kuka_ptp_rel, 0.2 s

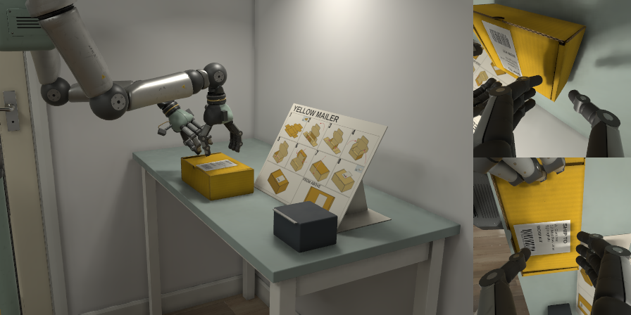R joints 20 -4 -21 82 21 -98 -3, 577 -95 133, 7 1 -100, 100 7 7, 74, tips 0 -45 145, 23 48 147, 0 47 147, -23 48 147. L joints 4 8 -15 94 -37 -51 -23, 559 46 107, 48 -41 -78, -6 87 -49, 54, tips 0 36 145, 23 -24 146, 0 -35 147, -23 -35 147. Torso joints 923. Base. Camera 4 -1523 526, 39 88 -27, 91 -40 0

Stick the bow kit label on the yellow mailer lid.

R: PTP_REL {A1 -3.61, A2 2.86, A3 0.80, A4 7.80, A5 0.04, A6 -0.47, A7 -1.03}
R: GRIP(80.2)
R: SET_thumb({thumb_x 0.0, thumb_y -2.4, thumb_z -0.8})
R: SET_index({index_x 0.0, index_y 1.7, index_z 0.1})
R: SET_middle({middle_x 0.0, middle_y 0.8, middle_z -0.3})
R: SET_ring({ring_x 0.0, ring_y 1.5, ring_z 0.1})
L: PTP_REL {A1 -0.94, A2 0.11, A3 2.30, A4 3.79, A5 -3.88, A6 -2.36, A7 3.05}
L: GRIP(58.0)
L: SET_thumb({thumb_x 0.0, thumb_y -0.7, thumb_z 0.0})
L: SET_index({index_x 0.0, index_y -11.1, index_z 1.1})
L: SET_middle({middle_x 0.0, middle_y 0.1, middle_z 0.0})
L: SET_ring({ring_x 0.0, ring_y 0.2, ring_z 0.0})
